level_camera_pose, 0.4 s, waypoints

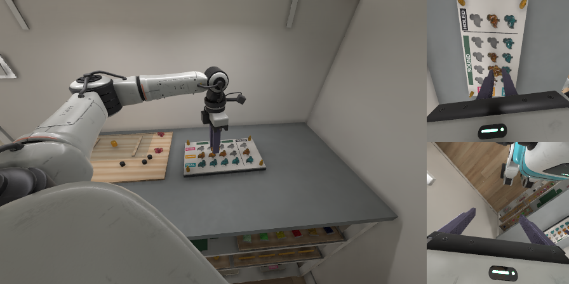R 321 103 -81, 0 100 0, -73 0 68, 128. L 5 410 471, -1 100 -1, 29 0 -96, 23. Base. Head 43 39. Camera 486, 0 63 78, 100 0 0
R580526230500600500427500568128 L501602368499600499529500404023 B500500500 E500500

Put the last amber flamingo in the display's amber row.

L516604372500600500572500430000
